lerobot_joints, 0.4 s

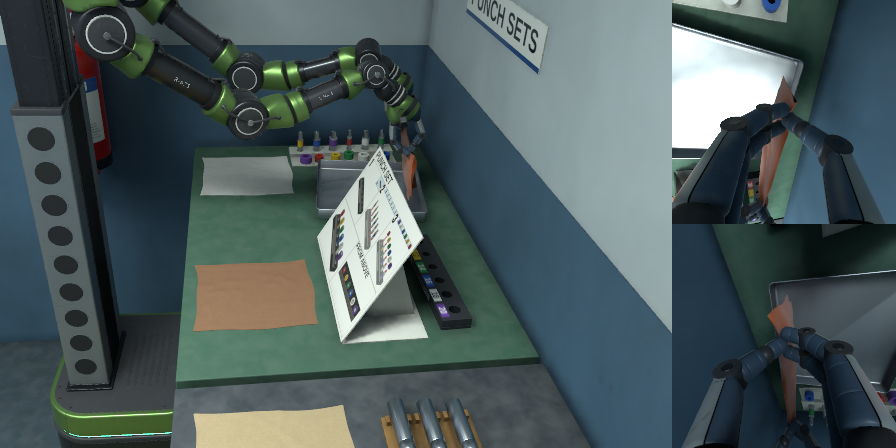R joints -17 47 61 -20 -59 -155, 808 -45 1017, 20 -2 -98, -97 9 -20, 0, tips 0 -4 142, 12 5 145, -12 5 145. L joints -8 46 63 -11 -58 -167, 824 137 1015, 20 1 -98, 98 6 20, 0, tips 0 6 145, 12 -3 146, -12 -4 147. Torso joints 644. Base. Camera 408 -1689 1798, 11 85 -52, 99 -10 4
{"right_j1.pos": -17.0, "right_j2.pos": 46.7, "right_j3.pos": 60.8, "right_j4.pos": -20.5, "right_j5.pos": -59.3, "right_j6.pos": -155.0, "right_grip.pos": 0, "right_thumb_x.pos": 0.0, "right_thumb_y.pos": -4.5, "right_thumb_z.pos": 142.5, "right_index_x.pos": 11.5, "right_index_y.pos": 4.8, "right_index_z.pos": 144.9, "right_middle_x.pos": -11.5, "right_middle_y.pos": 4.9, "right_middle_z.pos": 144.6, "left_j1.pos": -8.3, "left_j2.pos": 45.6, "left_j3.pos": 62.7, "left_j4.pos": -11.0, "left_j5.pos": -57.5, "left_j6.pos": -166.6, "left_grip.pos": 0, "left_thumb_x.pos": 0.0, "left_thumb_y.pos": 6.1, "left_thumb_z.pos": 145.3, "left_index_x.pos": 11.5, "left_index_y.pos": -2.7, "left_index_z.pos": 146.5, "left_middle_x.pos": -11.5, "left_middle_y.pos": -3.6, "left_middle_z.pos": 146.9, "t1.pos": 643.9, "forward.pos": 0.0, "left.pos": 0.0, "turn_left.pos": 0.0}

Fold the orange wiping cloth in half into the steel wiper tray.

{"right_j1.pos": -17.0, "right_j2.pos": 46.7, "right_j3.pos": 60.8, "right_j4.pos": -20.5, "right_j5.pos": -59.4, "right_j6.pos": -155.0, "right_grip.pos": 0, "right_thumb_x.pos": 0.0, "right_thumb_y.pos": 11.6, "right_thumb_z.pos": 133.5, "right_index_x.pos": 11.5, "right_index_y.pos": -9.8, "right_index_z.pos": 137.5, "right_middle_x.pos": -11.5, "right_middle_y.pos": -7.9, "right_middle_z.pos": 138.3, "left_j1.pos": -8.3, "left_j2.pos": 45.6, "left_j3.pos": 62.7, "left_j4.pos": -11.1, "left_j5.pos": -57.6, "left_j6.pos": -166.6, "left_grip.pos": 0, "left_thumb_x.pos": 0.0, "left_thumb_y.pos": -17.3, "left_thumb_z.pos": 131.3, "left_index_x.pos": 11.5, "left_index_y.pos": 15.5, "left_index_z.pos": 137.0, "left_middle_x.pos": -11.5, "left_middle_y.pos": 15.2, "left_middle_z.pos": 136.5, "t1.pos": 643.9, "forward.pos": 0.1, "left.pos": 0.2, "turn_left.pos": 0.0}
